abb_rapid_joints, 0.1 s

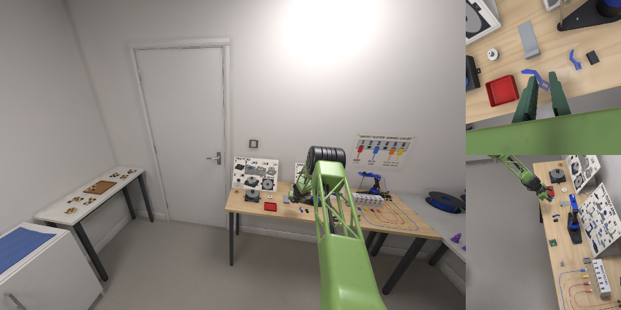R joints 4 64 82 62 4 121, 1124 -62 100, 54 3 -84, -9 -99 -9, 21. Torso joints 816. Base. Camera 31 211 970, 89 16 -42, 18 -98 0
MoveAbsJ [4.2,63.8,81.9,62.0,4.3,121.3], vmax, fine, tool0;
g_MoveTo 21.3;
Set_torso [815.6];
Set_base [0.0,0.0,0.0];

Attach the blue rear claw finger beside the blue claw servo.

MoveAbsJ [6.8,61.4,79.7,53.8,15.1,121.2], vmax, fine, tool0;
g_MoveTo 0.0;
Set_base [0.0,0.1,0.0];
